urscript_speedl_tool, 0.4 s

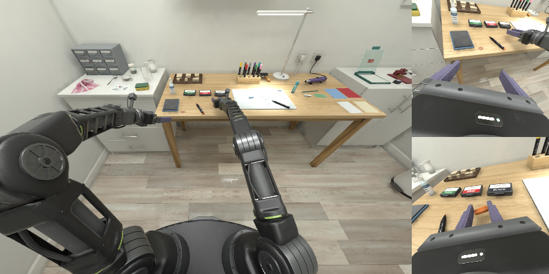R 73 544 867, -26 35 90, 96 0 28, 38. L -246 468 578, 33 60 73, 91 0 -42, 110. Camera 592, 0 74 68, 100 0 0

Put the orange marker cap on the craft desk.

speedl(in_tool([0.005, -0.002, -0.038, 0.00, 0.00, 0.00]), a=5) # right
rq_move(173) # right
speedl(in_tool([0.000, 0.000, 0.000, 0.00, 0.00, 0.00]), a=5) # left
rq_move(1) # left
